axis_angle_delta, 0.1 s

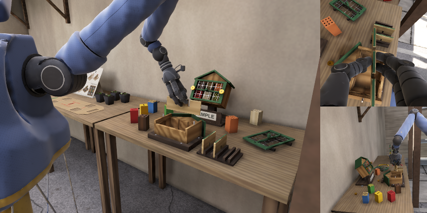R 366 -672 211, -25 -46 -85, -92 38 6, 3, tips 0 -13 176, 15 12 178, -15 12 178. Base. Camera -648 -688 480, 95 12 -28, 13 -99 -1

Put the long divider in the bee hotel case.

position: 1.4 1.8 -0.5; rotation: -0.34 0.04 -0.94 7.0; gripper: 0.0; thumb: 0.0 1.3 -0.6; index: 0.0 -1.0 -0.4; middle: 0.0 -1.0 -0.4
base: 0.0 0.0 0.0
